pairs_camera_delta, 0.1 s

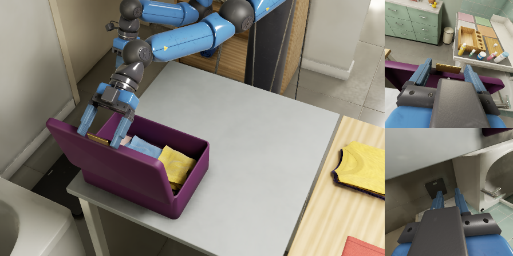R -243 -201 1719, -18 86 47, -46 34 -82, 30. L -221 20 1160, -39 90 -20, -90 -33 29, 82. Base. Camera 1225, 0 -67 -74

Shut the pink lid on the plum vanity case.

R: position x=+0 y=+0 z=+0 | L: position x=-1 y=+1 z=+0 rotation rx=+0.1 ry=+0.0 rz=+0.0 | base forward=+0 left=+0 turn_left=+0.0
